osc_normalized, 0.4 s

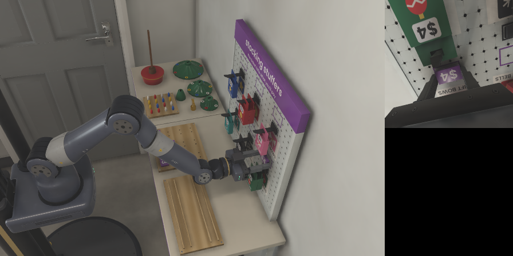R 777 -167 227, 100 -1 0, 1 100 0, 55. Base. Camera 336 -869 1177, 18 68 -71, 97 -26 0

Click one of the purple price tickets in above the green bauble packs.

[-0.040, 0.001, -0.009, 0.001, 0.005, 0.000, 0.18, 0.006, -0.001, 0.001]
